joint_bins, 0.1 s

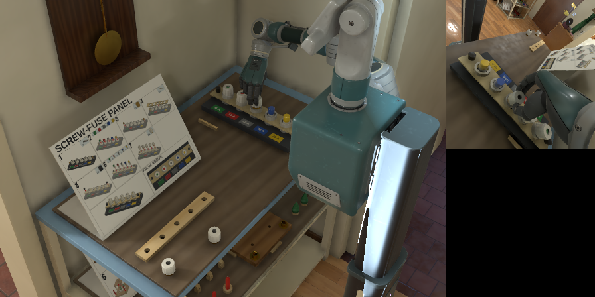R joints 64 50 -74 45 116 -92 -117, 535 -375 106, 0 1 -100, -29 96 1, 29, tips 15 25 124, 23 69 124, 7 69 124, -10 40 64, -21 39 58. Torso joints 759. Base. Camera -354 931 1309, 46 -58 -67, -79 -62 0

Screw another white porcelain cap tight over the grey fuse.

119 143 133 152 131 159 167 35 128 128 128 128 127 127 128 128 128 128 128 126 128 129 127 128 128 128 128
